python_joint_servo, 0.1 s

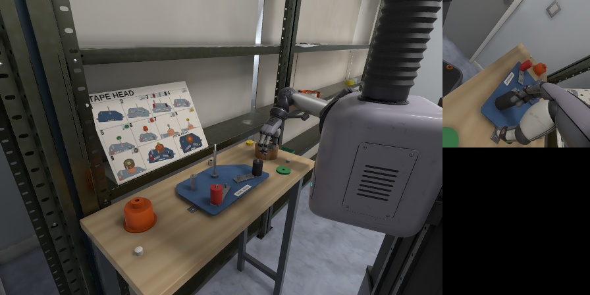R joints 124 126 66 117 -70 -89 -69, 271 -367 1006, 2 0 -100, 40 92 1, 46, tips 12 10 105, 20 68 106, 5 69 105, -8 35 50. Torso joints 845. Base. Camera 148 439 1370, 33 -85 -41, -93 -37 2
arm.servo_j([2.163, 2.192, 1.143, 2.041, -1.223, -1.548, -1.208])
arm.gripper.move(0.046)
arm.move_thumb(0.012, 0.010, 0.105)
arm.move_index(0.020, 0.068, 0.106)
arm.move_middle(0.005, 0.069, 0.105)
arm.move_ring(-0.008, 0.035, 0.050)
torso.move(0.845)
base.move(0.000, 0.000, 0.000)

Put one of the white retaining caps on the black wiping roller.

arm.servo_j([2.154, 2.259, 1.191, 1.881, -1.251, -1.623, -1.340])
arm.move_index(0.020, 0.069, 0.106)
arm.move_middle(0.005, 0.068, 0.105)
arm.move_ring(-0.008, 0.034, 0.054)
